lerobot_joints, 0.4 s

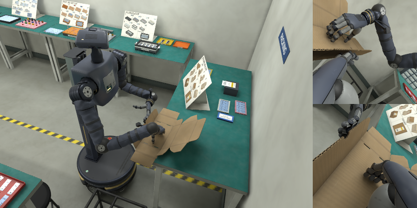R joints 29 20 -30 97 62 -89 -51, 476 -71 817, 2 1 -100, 2 100 1, 75, tips 14 3 124, 21 92 125, 2 93 125, -13 93 122, -28 95 107. L joints -13 19 -5 108 101 -81 1, 284 58 855, -62 -78 -11, -78 62 1, 96, tips 15 36 106, 21 -130 107, 1 -128 109, -13 -130 105, -31 -125 83. Torso joints 674. Base. Camera 774 -1026 1956, -23 73 -65, 94 34 5
{"right_j1.pos": 28.9, "right_j2.pos": 19.9, "right_j3.pos": -29.6, "right_j4.pos": 97.5, "right_j5.pos": 62.4, "right_j6.pos": -88.6, "right_j7.pos": -50.7, "right_grip.pos": 78, "right_thumb_x.pos": 14.2, "right_thumb_y.pos": 2.6, "right_thumb_z.pos": 124.3, "right_index_x.pos": 20.7, "right_index_y.pos": 91.9, "right_index_z.pos": 125.2, "right_middle_x.pos": 2.4, "right_middle_y.pos": 92.5, "right_middle_z.pos": 125.4, "right_ring_x.pos": -12.6, "right_ring_y.pos": 93.5, "right_ring_z.pos": 121.9, "right_little_x.pos": -27.9, "right_little_y.pos": 94.6, "right_little_z.pos": 107.2, "left_j1.pos": -12.7, "left_j2.pos": 18.6, "left_j3.pos": -5.4, "left_j4.pos": 108.3, "left_j5.pos": 100.7, "left_j6.pos": -81.2, "left_j7.pos": 1.1, "left_grip.pos": 100, "left_thumb_x.pos": 15.1, "left_thumb_y.pos": 36.3, "left_thumb_z.pos": 106.3, "left_index_x.pos": 21.0, "left_index_y.pos": -129.5, "left_index_z.pos": 107.1, "left_middle_x.pos": 1.2, "left_middle_y.pos": -128.4, "left_middle_z.pos": 109.2, "left_ring_x.pos": -12.7, "left_ring_y.pos": -130.4, "left_ring_z.pos": 104.8, "left_little_x.pos": -30.9, "left_little_y.pos": -124.9, "left_little_z.pos": 83.4, "t1.pos": 673.5, "forward.pos": 0.0, "left.pos": 0.0, "turn_left.pos": 0.0}

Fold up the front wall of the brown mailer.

{"right_j1.pos": 28.5, "right_j2.pos": 19.5, "right_j3.pos": -30.3, "right_j4.pos": 95.3, "right_j5.pos": 62.1, "right_j6.pos": -87.9, "right_j7.pos": -52.0, "right_grip.pos": 61, "right_thumb_x.pos": 12.4, "right_thumb_y.pos": 16.4, "right_thumb_z.pos": 124.4, "right_index_x.pos": 20.7, "right_index_y.pos": 91.4, "right_index_z.pos": 125.2, "right_middle_x.pos": 3.4, "right_middle_y.pos": 98.7, "right_middle_z.pos": 126.5, "right_ring_x.pos": -12.7, "right_ring_y.pos": 94.1, "right_ring_z.pos": 121.9, "right_little_x.pos": -27.9, "right_little_y.pos": 94.5, "right_little_z.pos": 107.4, "left_j1.pos": -5.6, "left_j2.pos": 23.5, "left_j3.pos": -7.4, "left_j4.pos": 117.6, "left_j5.pos": 89.4, "left_j6.pos": -79.1, "left_j7.pos": 7.6, "left_grip.pos": 100, "left_thumb_x.pos": 15.1, "left_thumb_y.pos": 36.6, "left_thumb_z.pos": 106.2, "left_index_x.pos": 21.0, "left_index_y.pos": -130.0, "left_index_z.pos": 106.9, "left_middle_x.pos": 4.8, "left_middle_y.pos": -131.3, "left_middle_z.pos": 107.3, "left_ring_x.pos": -12.7, "left_ring_y.pos": -130.0, "left_ring_z.pos": 105.0, "left_little_x.pos": -31.0, "left_little_y.pos": -124.9, "left_little_z.pos": 83.4, "t1.pos": 672.6, "forward.pos": 0.0, "left.pos": 0.0, "turn_left.pos": 0.0}
